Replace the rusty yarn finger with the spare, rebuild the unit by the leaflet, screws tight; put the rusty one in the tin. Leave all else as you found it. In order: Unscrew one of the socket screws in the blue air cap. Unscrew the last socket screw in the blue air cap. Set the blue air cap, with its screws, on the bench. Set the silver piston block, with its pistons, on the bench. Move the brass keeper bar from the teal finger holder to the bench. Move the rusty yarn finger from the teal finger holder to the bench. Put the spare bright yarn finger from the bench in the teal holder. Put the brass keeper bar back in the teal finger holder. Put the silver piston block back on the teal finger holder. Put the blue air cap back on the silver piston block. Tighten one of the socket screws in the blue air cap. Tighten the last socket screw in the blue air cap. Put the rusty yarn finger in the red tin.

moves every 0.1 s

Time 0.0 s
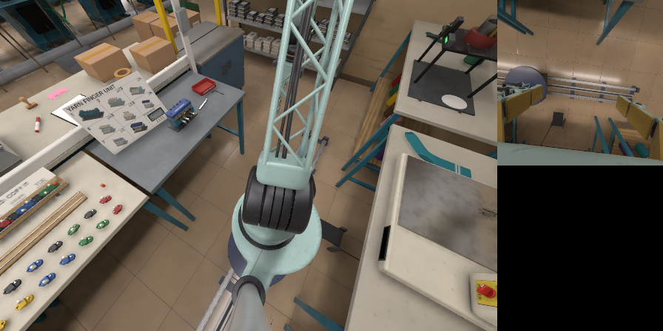C559 R553658442500600500551500586176e541471384

R500500500500500500460
R495499501500500500460
R486498502500500500460
R474497503500500500460
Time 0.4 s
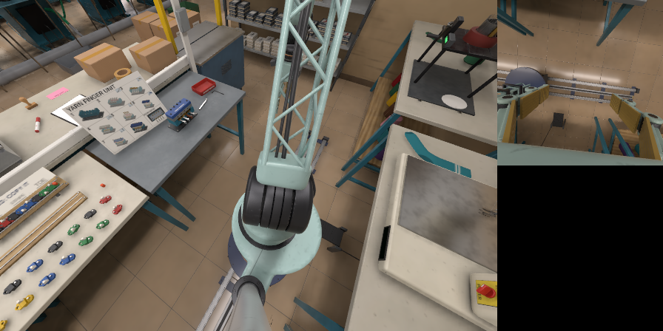C559 R548657443500600500551500586146e539471384

R465497505500500500460
R456496506500500500461
R450495507
R446494508
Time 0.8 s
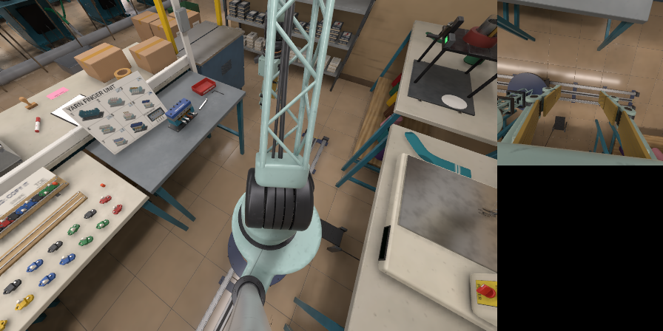C559 R529655446501600500551499586100e527470384

R445495508
R445495508
R445495508
R445495508
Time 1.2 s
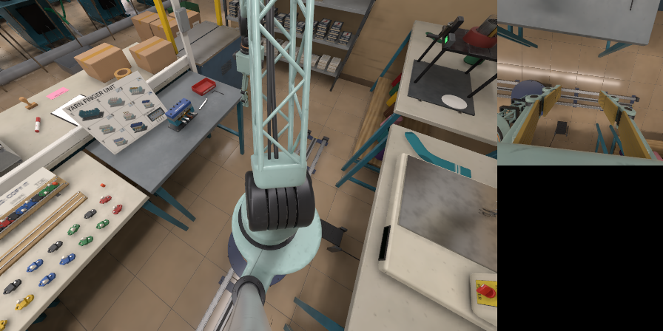C559 R505653449502600500551499586100e512470384

R445495508
R445495508
R445496508
R445496509
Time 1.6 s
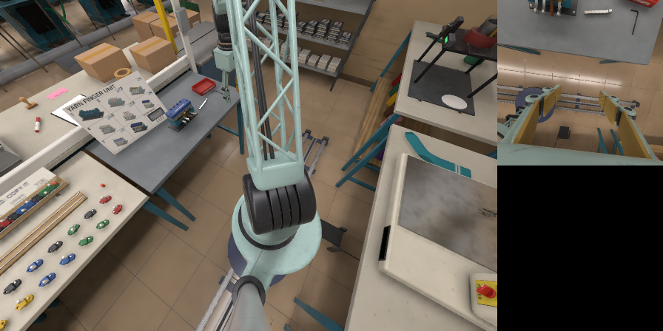C559 R481651452502600500551499586100e497471384

R445496509
R445496508
R445497508
R445497508
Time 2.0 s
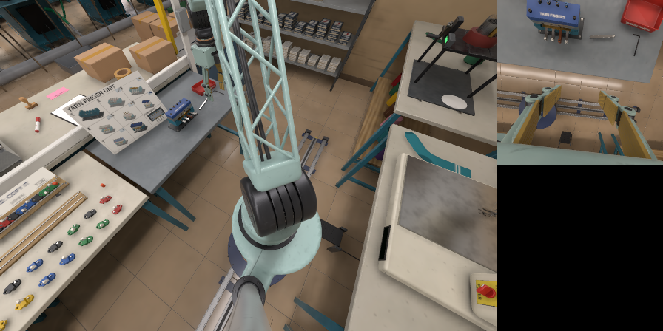C559 R457649456502600500551499586100e484475384

R445497509
R446498509
R446499508
R445500508
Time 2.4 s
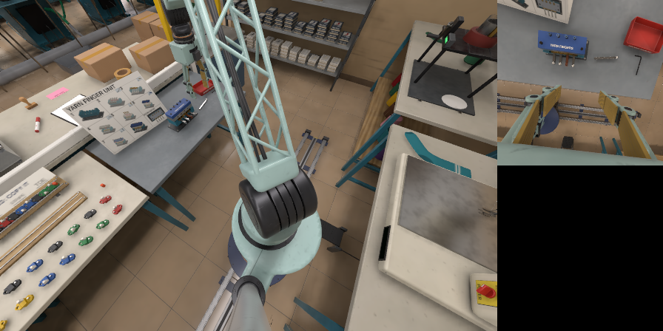C559 R436648459502600499551500586100e471480384

R444500508
R445503509
R446505509
R449508508
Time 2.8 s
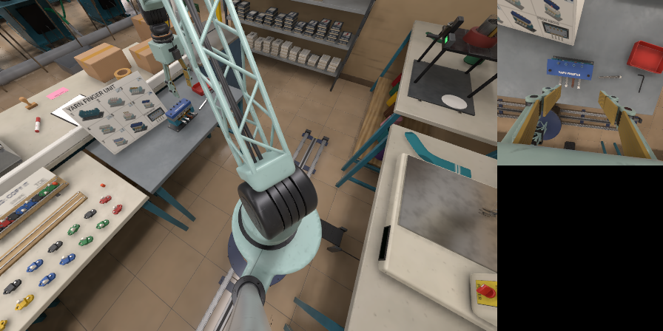C559 R409649463502600499551500586100e457488386

R455512507
R467515505
R481517504
R492512502
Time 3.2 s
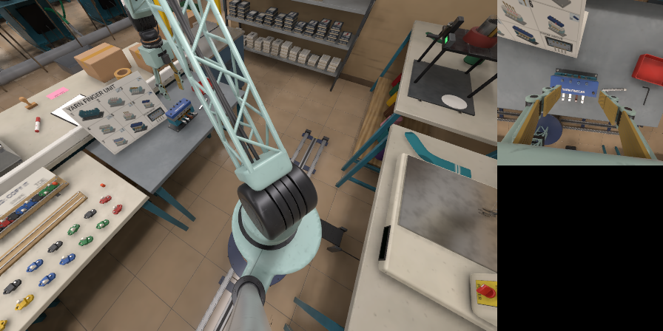C559 R396655465502600499551500586100e448497389

R499505501
hold
hold
R501500501500501501460
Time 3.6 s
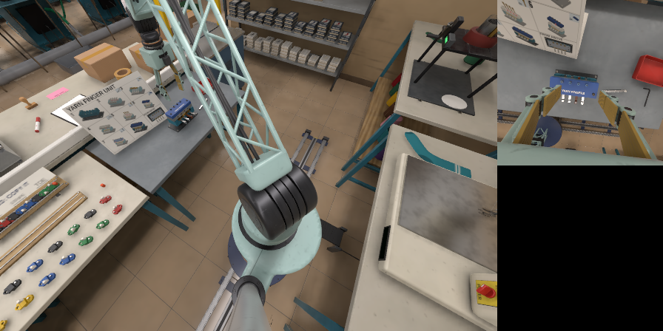C559 R396656465500600500551500586100e448497389

R505503504500503500460
R509506508500505500460
R511509510500508500460
R512509510500511500460
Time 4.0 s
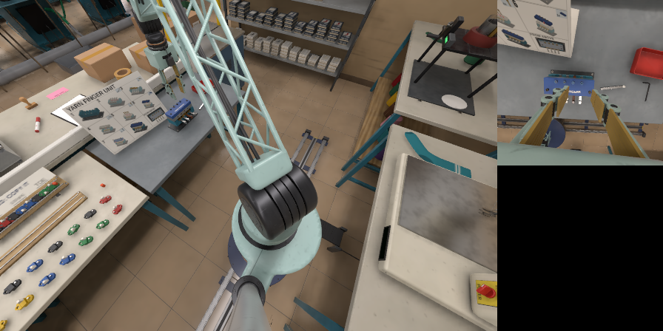C559 R400658468500600500560500580060e449499391

R512510510500512500460
R512511510501512500460
R511513508501512500467
R509514506500511500500
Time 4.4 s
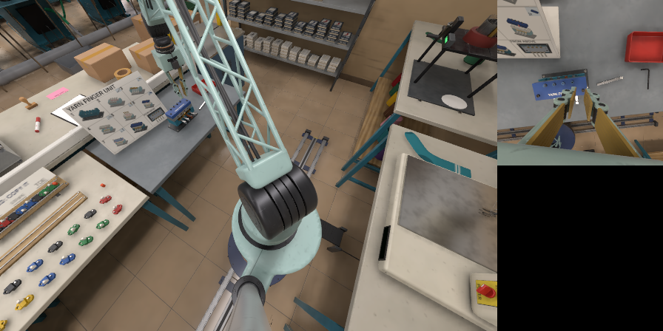C559 R405664472500600500573500568018e451502395

R506516505500509500500
R504517504501506500500
R502516502501503500500
R501514500
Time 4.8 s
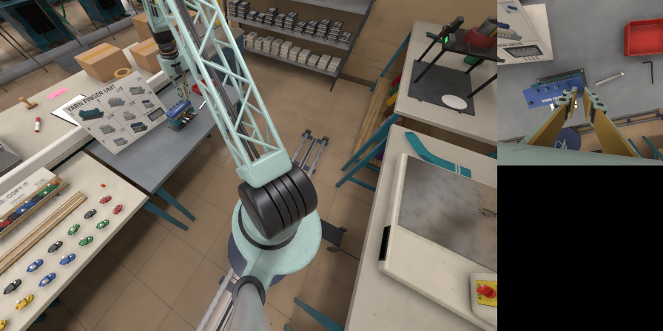C559 R407671474500600500578500562018e451506399

R500510500
R499507500
hold
hold
R500501499500500500491
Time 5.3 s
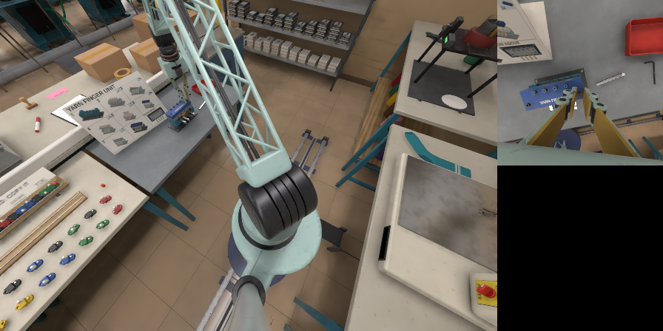C559 R407673474500600500578500562018e451508399

R500500499500500500491
R500500499500500500482
R500500500500498500500
R500500500500484500500
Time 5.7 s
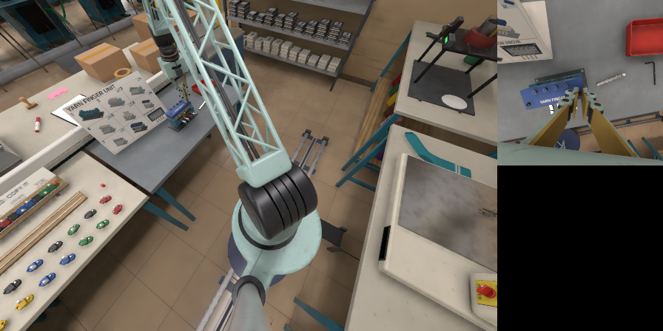C559 R407673473500600500576500565009e451507399

R500500500500470500500
R500500500500463500500
R500500500500462500500
R500500500500463500500
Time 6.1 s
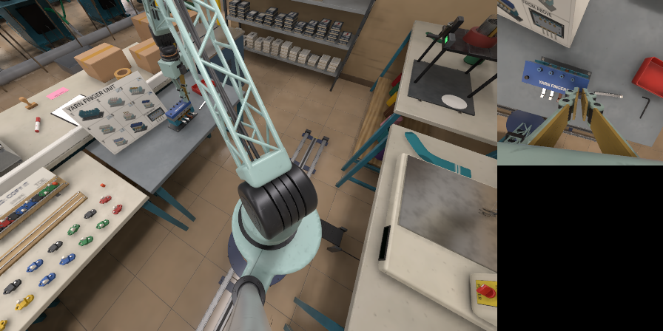C559 R407673473500600500530500596008e451507399

R500500500500463500500
R500500500500463500500
R500500500500466500510
R500501500500479500505
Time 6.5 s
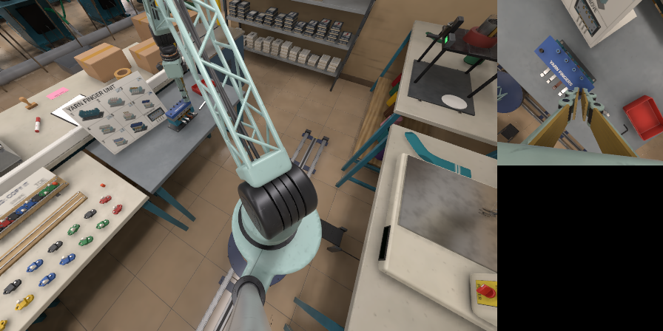C559 R407673473500600500482500598008e451508399

hold
R500501500
R499500500
R494500499501500500500
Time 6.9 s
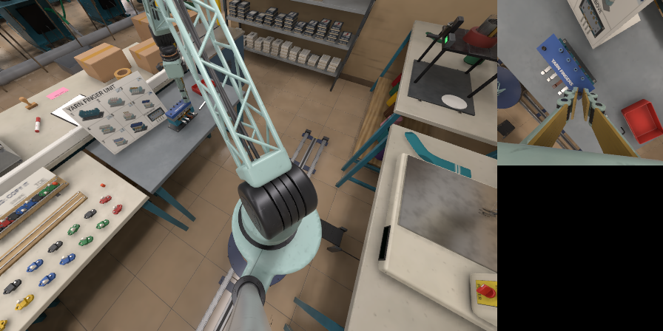C559 R406673473500600500476500597013e451508399

R489499498
R490499501500500500500
R496500505
R506501506
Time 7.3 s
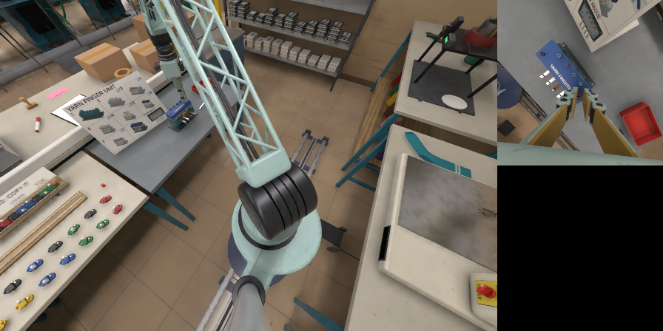C559 R403672474500600499476501597015e449509399

R513501507
R519501509
R518501507
R511501499
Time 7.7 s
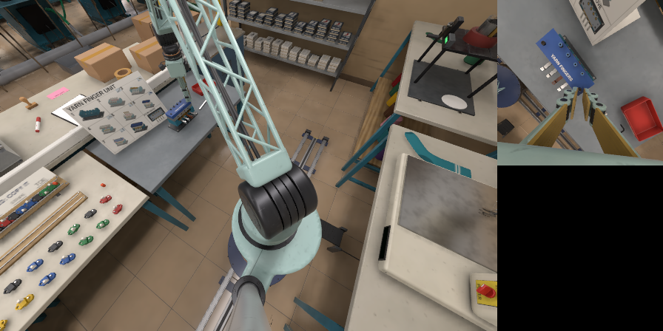C559 R410673475499600500476500597014e452507400

R503501492
R494500490
R486499492
R481500492
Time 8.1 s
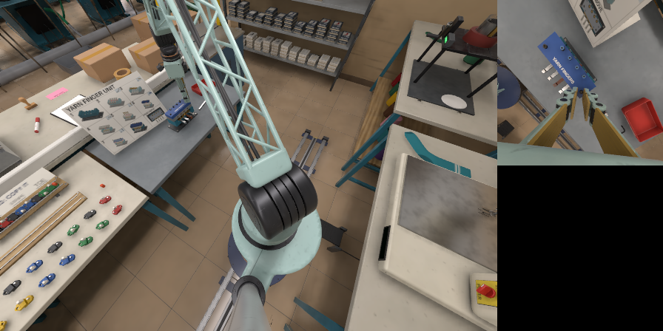C559 R407672472500600501476499597015e451506399

R483501493
R490501501
R498501509
R506501510
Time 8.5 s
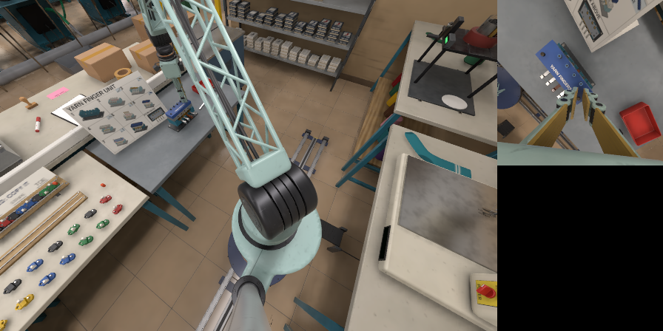C559 R403673474501600500476500597015e449508399

R514501508
R518500509
R518502507
R511501499
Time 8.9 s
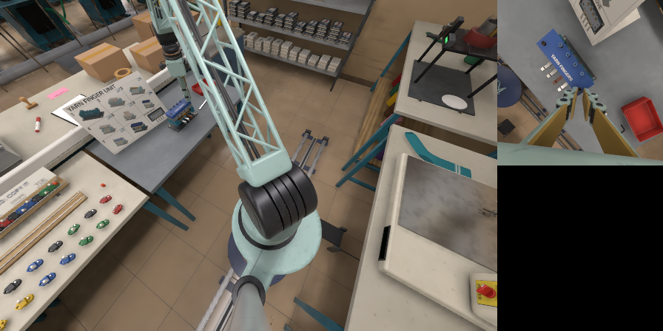C559 R410672475499600499476501597014e452508401

R503502491
R493501490
R486499492
R482500492
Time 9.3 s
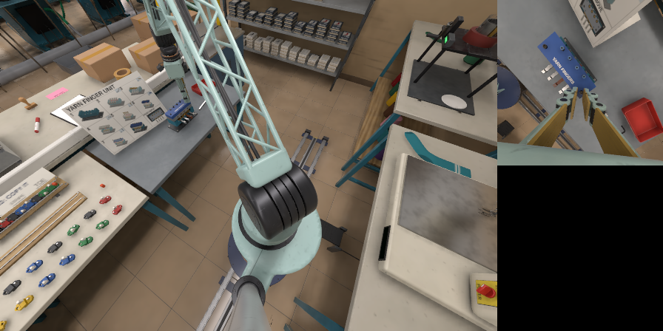C559 R407673472500600501476499597015e451506399

R483500493
R489500501
R497500508
R507500510
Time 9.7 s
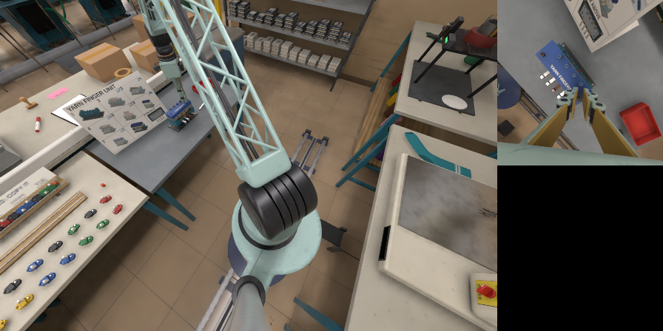C559 R403673474501600500476500597015e448509399

R514501508
R518500508
R517500507
R511500499
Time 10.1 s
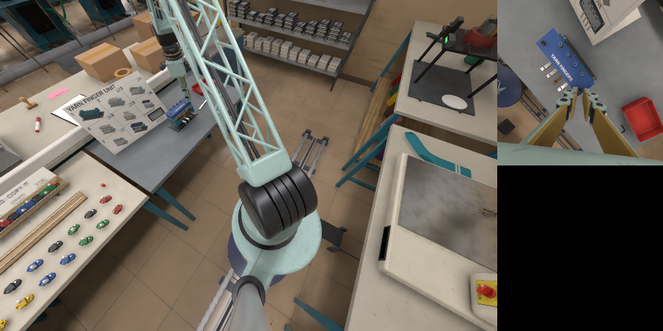C559 R410673475500600499476501597014e452508401

R503500492
R493499490
R486500492
R482500492
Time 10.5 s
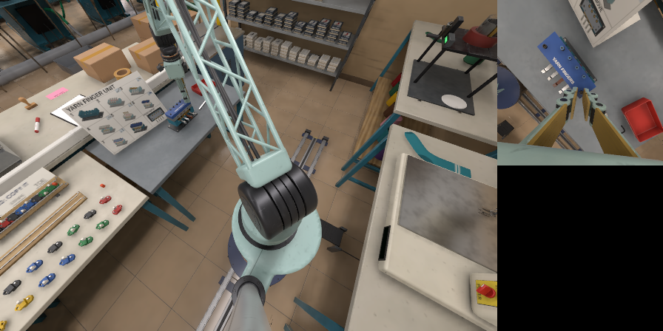C559 R407673472500600501476499597015e451506399

R483500493
R489500501
R497500508
R507500510
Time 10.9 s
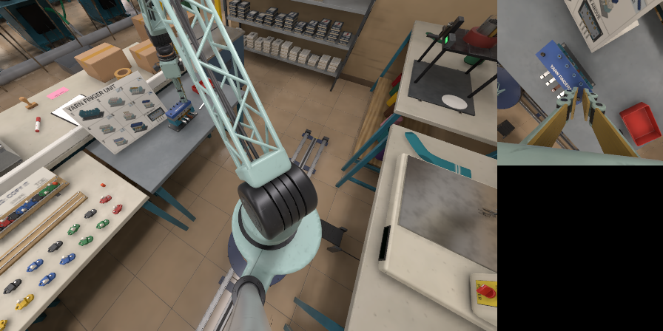C559 R403673473500600500476500597014e448509399

R514501508
R518500508
R517499507
R510499500
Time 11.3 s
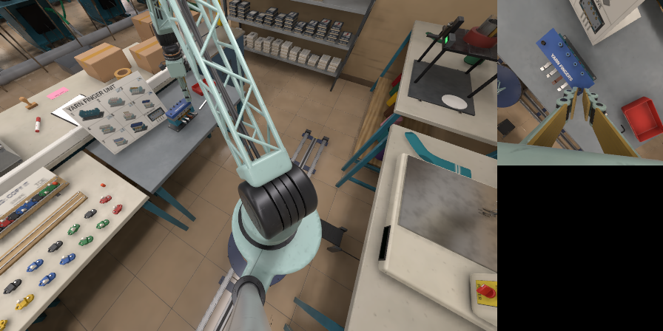C559 R410673475500600499476501597014e452508401

R502500492
R493500489
R486500492
R483500492
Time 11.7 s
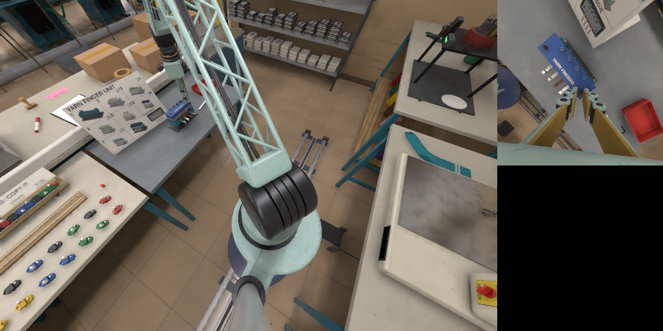C559 R406673472499600501476499597015e451506399

R484500493
R492500498
R499500503
hold
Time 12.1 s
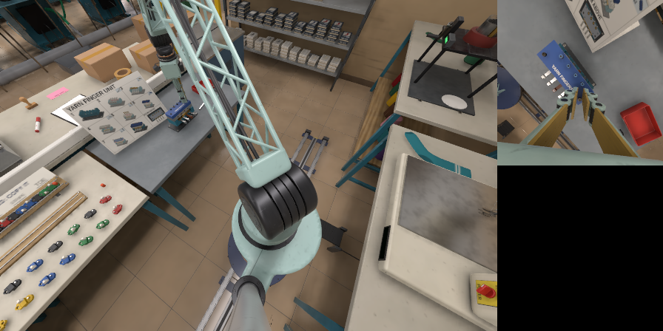C559 R403673473500600500476500597013e448508398

hold
R500501500
hold
hold
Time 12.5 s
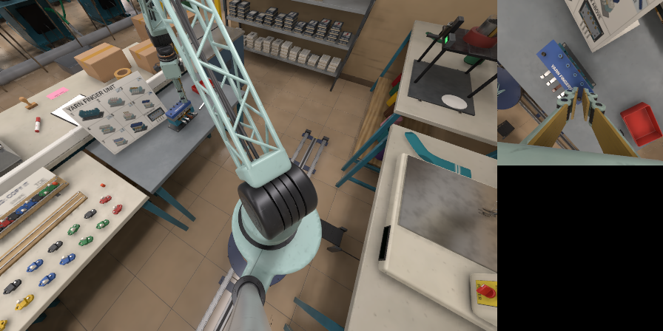C559 R403673473500600500476500597013e449508399

hold
R500490500
R500482499500501500505
R497481492500506500500
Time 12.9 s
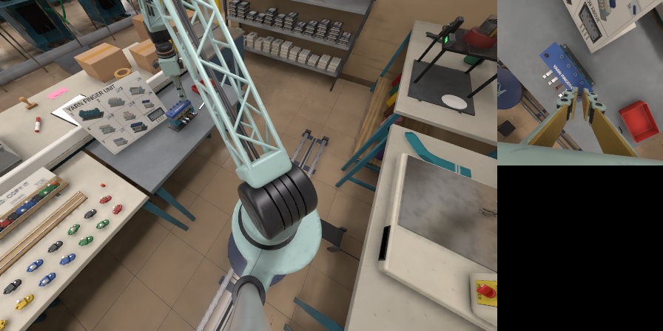C559 R403668472500600500478500597013e449506397

R492488486500513500500
R489493480500521499500
R488494476499527499500
R487497475499529500500
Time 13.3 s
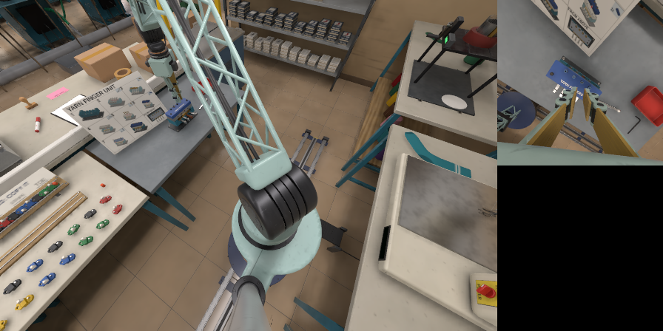C559 R399665463500600500512500599018e447500391

R487498475500530500500
R488500474499530500500
R487501475499530500500
R487503476499530500500
